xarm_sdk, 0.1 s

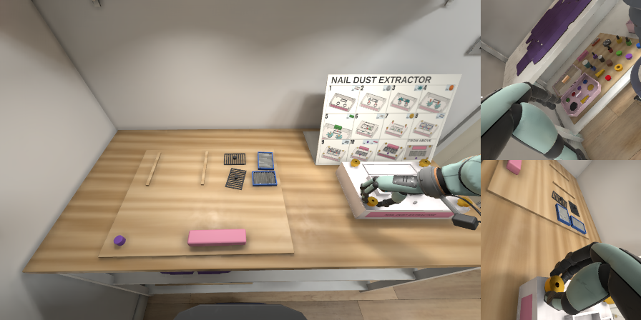R 406 -351 881, -1 -1 -100, 60 80 -1, 17, tips 12 25 104, 21 54 105, 5 54 105. L 70 331 469, 0 0 -100, -100 0 0, 81, tips 13 10 103, 18 -89 104, 3 -89 105. Base. Head 0 38. Camera 173 0 1311, 66 0 -75, 0 -100 0
right.set_servo_cartesian([406.1, -351.3, 881.5, -179.4, 0.0, 142.9])
right.set_gripper_position(177)
right.move_thumb(12.0, 24.9, 103.9)
right.move_index(20.7, 54.1, 105.3)
right.move_middle(5.2, 54.5, 105.0)
left.set_servo_cartesian([69.8, 331.2, 469.0, 179.8, 0.1, -90.0])
left.set_gripper_position(850)
left.move_thumb(12.7, 10.3, 103.3)
left.move_index(17.8, -89.0, 104.3)
left.move_middle(3.4, -89.5, 105.3)
base.move(0.0, 0.0, 0.0)
head.move(0.0, 37.9)

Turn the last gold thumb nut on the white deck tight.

right.set_servo_cartesian([406.1, -351.1, 881.9, -179.9, -0.2, 125.0])
right.set_gripper_position(23)
right.move_thumb(15.1, 36.6, 100.9)
right.move_index(19.2, 47.3, 103.4)
right.move_middle(5.0, 47.6, 102.5)
left.set_servo_cartesian([70.1, 331.0, 469.1, 179.8, 0.2, -90.0])
base.move(0.0, 0.1, 0.0)
